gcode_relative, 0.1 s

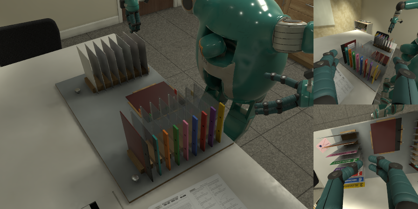R 312 -336 338, -3 -2 -100, 24 97 -3, 12, tips 0 -15 145, 12 14 146, -12 14 146. L 328 335 403, 40 -87 -27, -89 -44 9, 126, tips 0 75 145, 12 -74 147, -12 -74 147. Base. Camera 992 632 947, -48 -57 -67, -76 65 0

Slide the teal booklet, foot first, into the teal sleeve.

T1 G91 G1 X-3.0 Y-8.7 Z2.2 A0.0 B0.3 C-4.1 S12.8
